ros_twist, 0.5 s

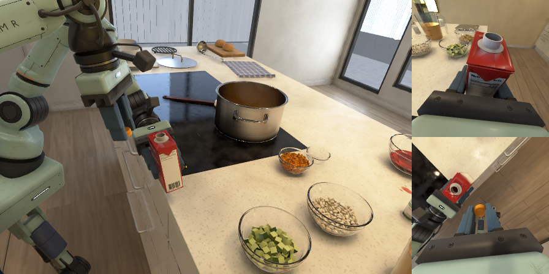R 381 59 217, 18 10 -98, 21 -97 -6, 26. L 439 131 95, 73 -61 -31, -67 -73 -15, 51. Camera 668 -309 479, -26 82 -51, 93 35 8

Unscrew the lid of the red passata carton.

right_twist: {linear: {x: -0.001, y: -0.001, z: 0.000}, angular: {x: 0.00, y: 0.00, z: 0.00}}
right_gripper: {position: 0.000}
left_twist: {linear: {x: 0.043, y: 0.195, z: 0.116}, angular: {x: -0.26, y: 0.11, z: 0.46}}
left_gripper: {position: 0.045}
